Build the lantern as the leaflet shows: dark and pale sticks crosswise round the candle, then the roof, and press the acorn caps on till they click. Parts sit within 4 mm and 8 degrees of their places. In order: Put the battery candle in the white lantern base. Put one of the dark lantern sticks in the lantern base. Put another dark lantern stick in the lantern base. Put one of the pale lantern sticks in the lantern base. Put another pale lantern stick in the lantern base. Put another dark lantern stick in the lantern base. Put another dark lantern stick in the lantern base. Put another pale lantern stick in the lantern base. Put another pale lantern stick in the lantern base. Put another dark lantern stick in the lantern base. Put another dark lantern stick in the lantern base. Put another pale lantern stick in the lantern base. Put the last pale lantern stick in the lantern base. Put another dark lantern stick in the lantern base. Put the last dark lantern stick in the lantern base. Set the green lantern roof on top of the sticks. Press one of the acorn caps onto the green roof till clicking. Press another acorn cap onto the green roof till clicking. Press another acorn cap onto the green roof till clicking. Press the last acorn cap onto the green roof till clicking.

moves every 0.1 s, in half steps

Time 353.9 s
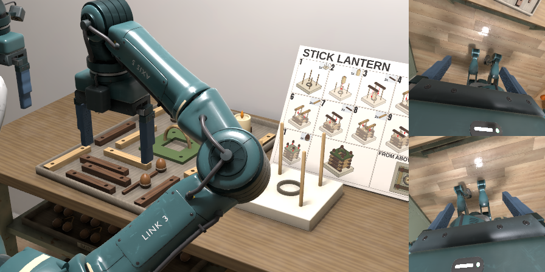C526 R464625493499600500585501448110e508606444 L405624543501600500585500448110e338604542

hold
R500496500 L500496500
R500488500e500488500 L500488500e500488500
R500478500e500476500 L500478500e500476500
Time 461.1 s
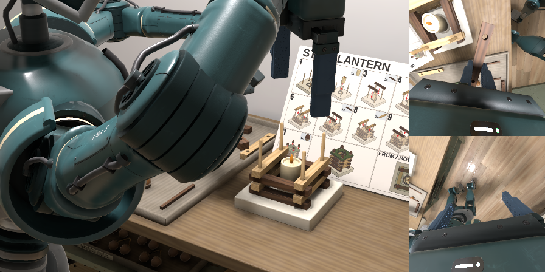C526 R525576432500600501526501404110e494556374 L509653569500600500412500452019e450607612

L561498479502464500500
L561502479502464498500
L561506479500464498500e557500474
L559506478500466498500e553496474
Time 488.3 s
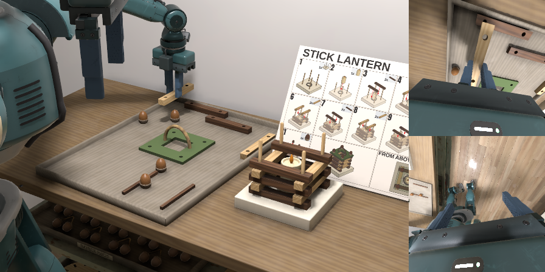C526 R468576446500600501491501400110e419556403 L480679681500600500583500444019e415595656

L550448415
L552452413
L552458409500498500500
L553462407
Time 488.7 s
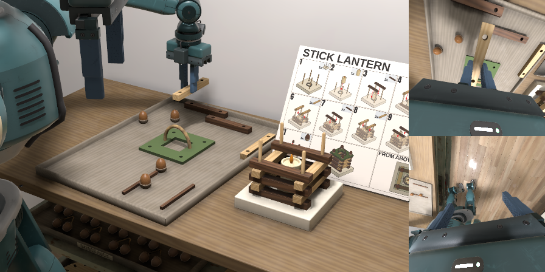C526 R468576446500600501491501400110e419556403 L491668662500600500583500445019e418596656

L553466405
L555470407
L555472407
L555474406
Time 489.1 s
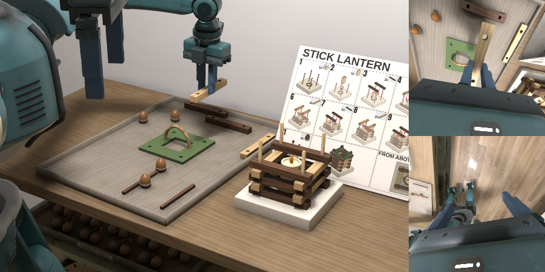C526 R468576446500600501491501400110e419556403 L502661642500600500583501445019e429602655

L555476402e572526482
L553480403e575518476
L555480402e580520469
L555484402498498500500
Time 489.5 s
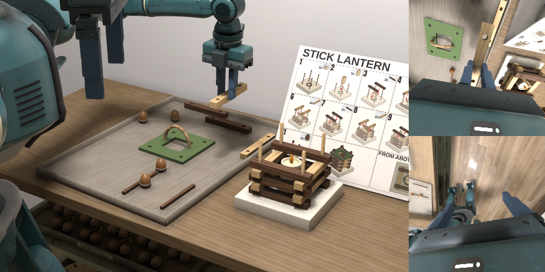C526 R468576446500600501491501400110e419556403 L514656620499600500583501445019e445607650

L555486404
L555490404500500498500
L557492404
L555496404
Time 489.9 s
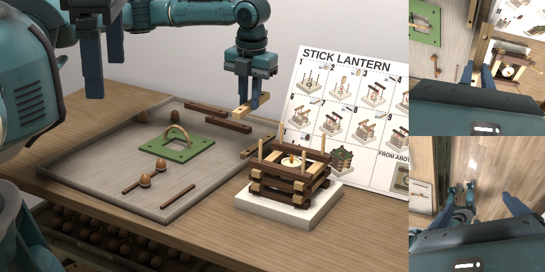C526 R468576446500600501491501400110e419556403 L526654599500600500584500445019e463611639

L555500402
L553504403e567500427
L545506423
L533506443
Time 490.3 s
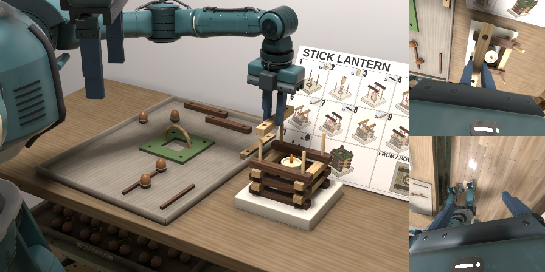C526 R468576446500600501491501400110e419556403 L537654580500600500584500445019e477612623

L517506470
L505502491500498500500
hold
hold
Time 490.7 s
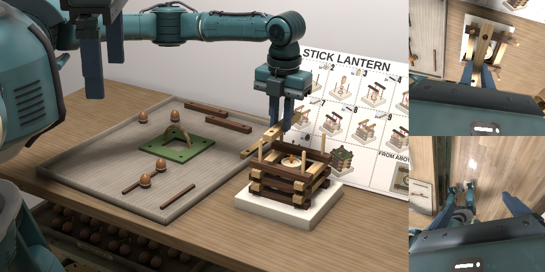C526 R468576446500600501491501400110e419556402 L539655576500600500584500446019e479612620

L485504510
L472506519
L474506517
L485506510
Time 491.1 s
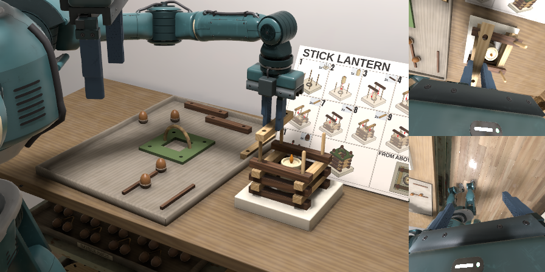C526 R468576446500600501491501400110e419556402 L535656579500600500584500446019e476613624

L491510505
L496512502
L498514500
L500520500
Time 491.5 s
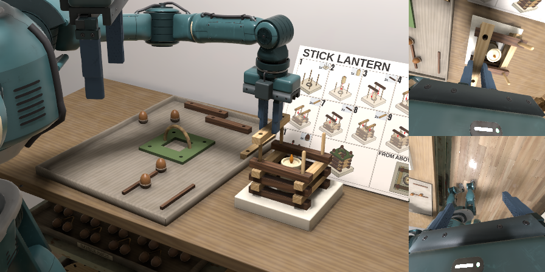C526 R468576446500600501491501400110e419556402 L534658579500600500584500446019e475614625

L500536500
L500550500
L500550500
L500542500
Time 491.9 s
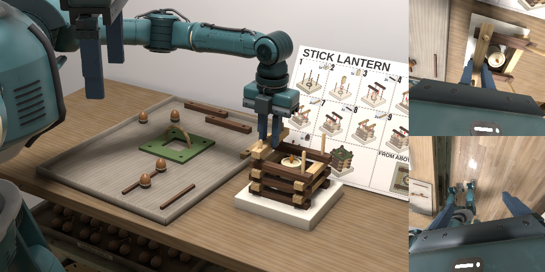C526 R468576446500600501491501400110e419556402 L534667579499600500584501446019e474618625

L500524500
hold
hold
hold
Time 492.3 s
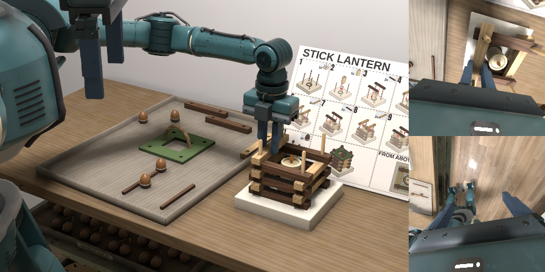C526 R468576446500600501491501400110e419556402 L534670579499600500584500446019e474619625

L500504500500500500514
L500504500500500500510
hold
hold
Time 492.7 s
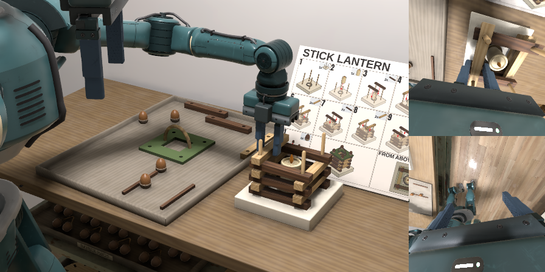C526 R468576446500600501491501400110e419556402 L534671579499600500584500446029e474619625

L500484500
L500458500
L497442510500502498471
L491440527500506500500e492468521
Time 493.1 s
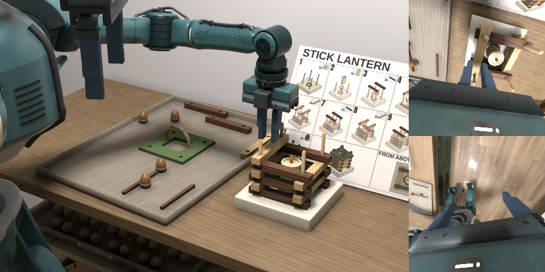C526 R468576446500600501491501400110e419556402 L533662581500600500583500445015e474616626

L480464550500512500500
L470506573500518500500
L462540586500522502500
L464552591500524502500
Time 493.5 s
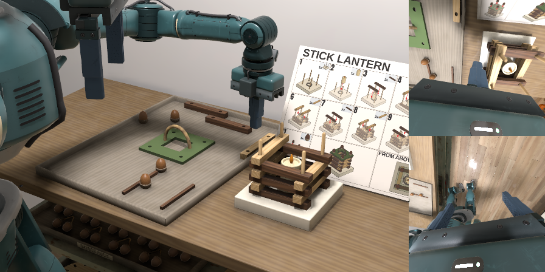C526 R468576446500600501491501400110e419556402 L527664597500600500575500434000e465614636

L468556587500524500500
L474560586500524500500
L482562587500524500500
L492562588500524500500
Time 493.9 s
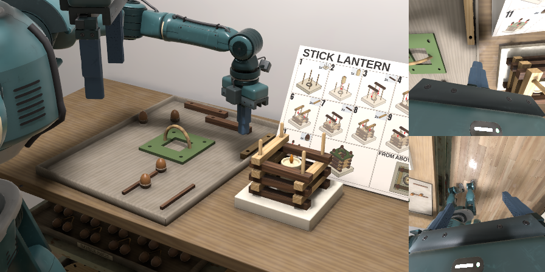C526 R468576446500600501491501400110e419556402 L522677615500600500562500421000e454615644

L506562589500524500500
L525558585500524500500
L536546570500522500500
L540530553500518500500
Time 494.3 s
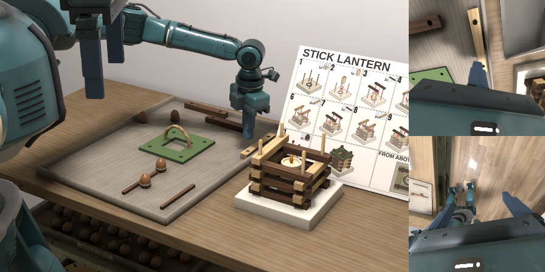C526 R468576446500600501491501400110e419556402 L527688632500600499548500412000e454618643

L531516530502510500500
L517506512502504500500
hold
hold
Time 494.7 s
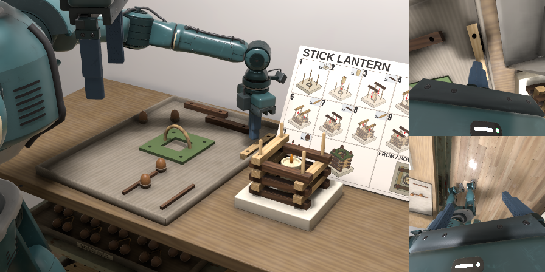C526 R468576446500600501491501400110e419556402 L531690635499600500545500411000e457620640

L500498498
L500504496500498498500e502494502
L503512490500492498500
L503518490500490500500
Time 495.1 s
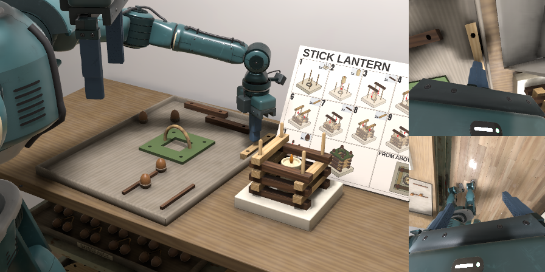C526 R468576446500600501491501400110e419556403 L531691634500600500548500412000e458619640

L503522494
L498518502
L491508507
L485504510
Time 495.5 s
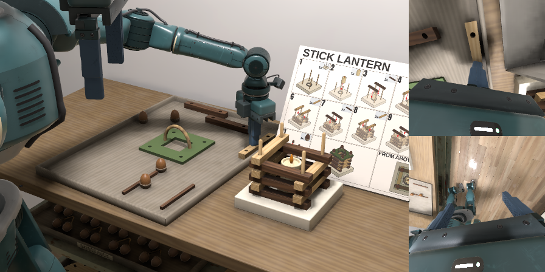C526 R468576446500600501491501400110e419556403 L530694634500600500549500413000e458620640

L485504512
L485504510
L485504508
L487504509
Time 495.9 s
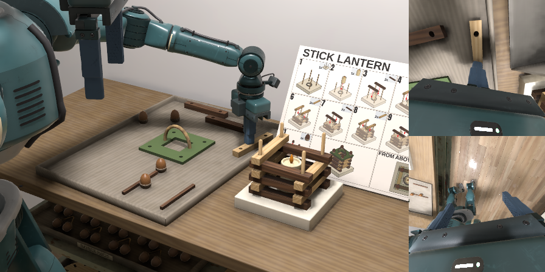C526 R468576446500600501491501400110e419556403 L527694636500600500549500413000e455620642

L487504509
L491500507500496500529
L496492504500492500500
L500486500500484500500
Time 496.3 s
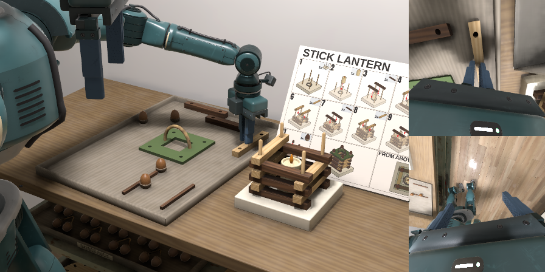C526 R468576446500600501491501400110e419556403 L526693637500600500552500414011e453619643

L502484498500474500500
L502486498500470500500
L502488498500468500500
L504490498500466500500
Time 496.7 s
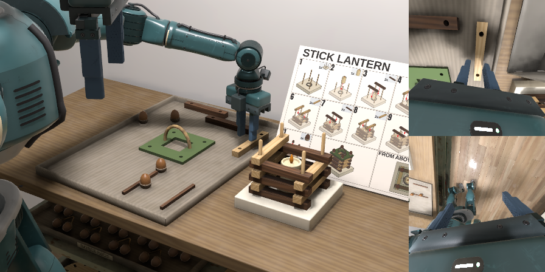C526 R468576446500600501491501400110e419556403 L526690637500600500571500430029e453618644

L504490496500466500500
L502494496500474500500
hold
L500500500
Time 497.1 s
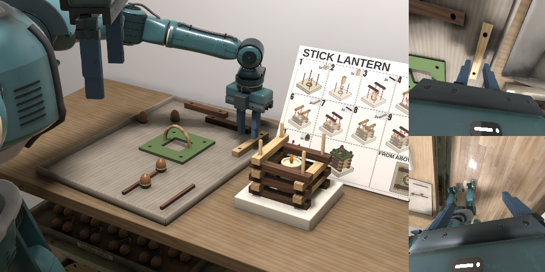C526 R468576446500600501491501400110e419556403 L527689636500600500581500441029e453618643

hold
hold
L502516502500502500500
L504530502500504500500
L502536500
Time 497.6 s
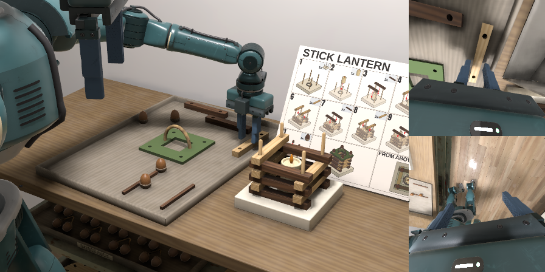C526 R468576446500600501491501400110e419556403 L527693637500600500580500440029e454619643

L500530500
L500518500
hold
hold
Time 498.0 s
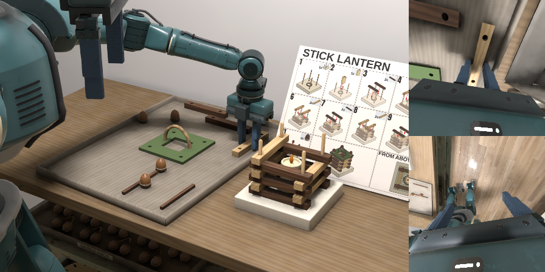C526 R468576446500600501491501400110e419556403 L528696637500600500580500439029e455621642

L500500500500500500471
hold
hold
hold
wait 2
